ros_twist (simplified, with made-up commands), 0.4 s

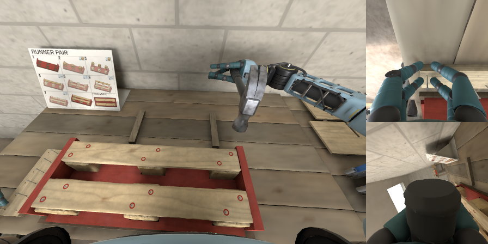R 579 -118 257, 22 98 0, -31 7 -95, 0, tips 19 22 128, 19 31 141, -19 13 140, -19 -12 140. L 184 600 8, -2 -27 -96, 100 -6 0, 13, tips 19 15 131, 19 -14 131, -19 -14 131, -19 14 131. Base. Head 0 50. Camera 129 1 505, 64 0 -77, 0 -100 0

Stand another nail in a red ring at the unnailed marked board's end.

right_twist: {linear: {x: 0.000, y: 0.001, z: 0.000}, angular: {x: 0.00, y: 0.00, z: 0.00}}
right_gripper: {position: 0.000}
right_thumb: {thumb_x: 0.000, thumb_y: 0.000, thumb_z: 0.000}
right_index: {index_x: 0.000, index_y: 0.000, index_z: 0.000}
right_middle: {middle_x: 0.000, middle_y: -0.009, middle_z: -0.005}
right_ring: {ring_x: 0.000, ring_y: 0.000, ring_z: 0.000}
left_twist: {linear: {x: 0.001, y: 0.002, z: -0.018}, angular: {x: -0.42, y: 0.01, z: 0.00}}
left_gripper: {position: 0.013}
left_thumb: {thumb_x: 0.000, thumb_y: 0.000, thumb_z: 0.000}
left_index: {index_x: 0.000, index_y: 0.000, index_z: 0.000}
left_middle: {middle_x: 0.000, middle_y: 0.000, middle_z: 0.000}
left_ring: {ring_x: 0.000, ring_y: 0.000, ring_z: 0.000}
cmd_vel: {linear: {x: 0.000, y: 0.000}, angular: {z: 0.000}}
head: {pan: 0.00, tilt: 0.00}
